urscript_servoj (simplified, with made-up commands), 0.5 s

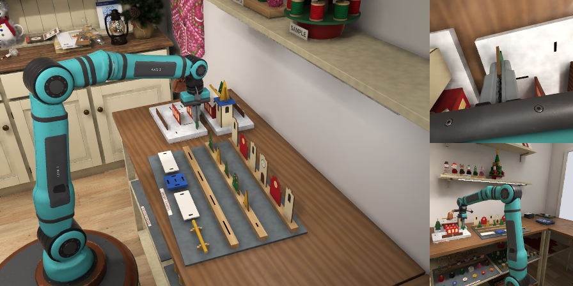R joints -2 5 101 0 74 -73, 696 19 76, 0 0 -100, -96 27 0, 4. Base. Camera -140 -1181 893, 51 66 -54, 78 -62 -2
servoj([-0.0287, 0.0805, 1.7678, 0.0048, 1.2903, -1.2733])
rq_move(247)
set_base([0.000, 0.000, 0.0000])

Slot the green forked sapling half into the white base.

servoj([-0.0280, 0.0841, 1.7888, 0.0050, 1.2657, -1.2743])
rq_move(255)
